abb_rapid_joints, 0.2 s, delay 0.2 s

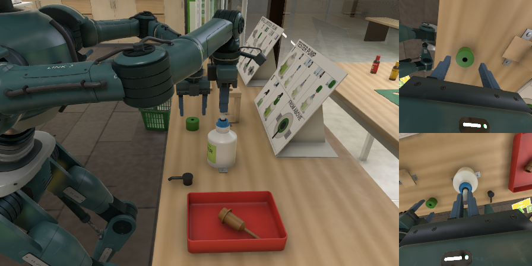R joints 95 6 -85 67 -87 96 -119, 519 11 998, 0 1 -100, 0 -100 -1, 11. L joints 88 50 -96 107 87 -84 152, 439 214 885, -1 1 -100, 100 8 -1, 66. Torso joints 363. Base. Camera 430 -680 1317, 3 86 -50, 100 -3 0
T_ROB_R: MoveAbsJ [95.3,6.4,-85.2,67.4,-87.0,96.3,-118.6], vmax, fine, tool0;
T_ROB_R: g_MoveTo 10.7;
T_ROB_L: MoveAbsJ [88.3,50.0,-96.2,107.3,87.0,-83.7,152.4], vmax, fine, tool0;
T_ROB_L: g_MoveTo 66.4;
Set_torso [363.1];
Set_base [0.0,0.0,0.0];

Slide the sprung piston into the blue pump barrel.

T_ROB_R: MoveAbsJ [93.5,6.7,-86.1,68.1,-88.1,94.6,-118.4], vmax, fine, tool0;
T_ROB_R: g_MoveTo 0.0;
Set_base [-0.1,0.0,0.0];
